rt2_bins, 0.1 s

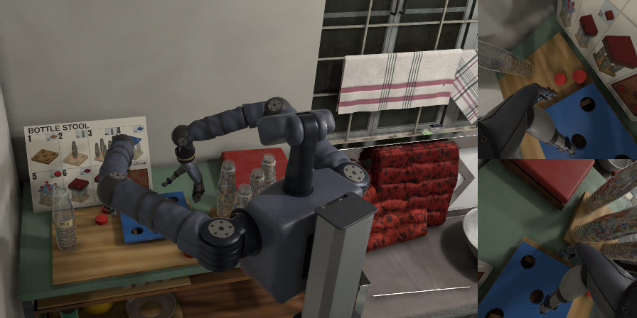R 587 1 119, 23 45 -86, -39 -77 -50, 96, tips 15 -12 123, 21 106 124, 4 106 125, -13 107 122, -28 104 102. L 654 168 106, -15 -48 -87, -26 -83 50, 96, tips 15 12 123, 21 -106 124, 4 -106 125, -12 -107 121, -28 -105 102. Base. Camera -759 875 1255, 65 -54 -53, -62 -79 5

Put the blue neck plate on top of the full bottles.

0 128 128 127 128 128 128 0 128 128 128 128 128 128 128 128 128 128 128 128 128 128 128 128 128 128 128 128 128 0 128 128 128 128 128 128 128 128 128 128 128 128 128 128 128 128 128 128
